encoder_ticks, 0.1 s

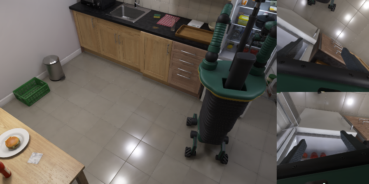R joints 11 -17 1 131 3 53 -11, 360 -234 431, 23 0 -97, 0 100 0, 98. L joints -13 25 1 71 0 84 14, 525 86 473, 0 0 -100, 0 100 0, 110. Torso joints 720. Base. Camera -1538 515 1513, 70 15 -70, 20 -98 -1
2171,1852,2065,3536,2087,2652,1921,98,1902,2336,2058,2857,2044,2999,2204,110,720,0,0,2048

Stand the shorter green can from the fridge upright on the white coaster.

2159,1861,2050,3600,2120,2459,1894,94,1902,2337,2058,2857,2043,2999,2204,110,720,0,0,2048
